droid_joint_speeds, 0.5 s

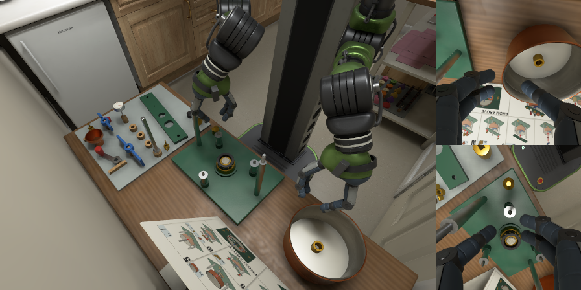R joints -45 9 106 -38 -102 -120, 428 40 959, -6 -2 -100, -88 48 4, 31, tips 0 -24 145, 12 23 147, -12 24 147. L joints 17 -13 124 -30 -81 -104, 433 364 936, 35 -5 -94, 2 100 -5, 34, tips 0 26 146, 12 -25 147, -12 -25 147. Torso joints 695. Base. Camera 725 387 1429, -39 -46 -80, -72 70 -4

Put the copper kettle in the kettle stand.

[0.13, 0.02, 0.36, -0.04, -0.21, 0.26, 0.76, 0.000, 0.000, 0.000, 0.000, 0.000, 0.000, 0.000, 0.000, 0.000, 0.15, 0.43, -0.50, 0.21, 0.10, -1.13, 0.73, 0.000, 0.000, 0.000, 0.000, 0.000, 0.000, 0.000, 0.000, 0.000, 0.000, 0.000, 0.000, 0.000]
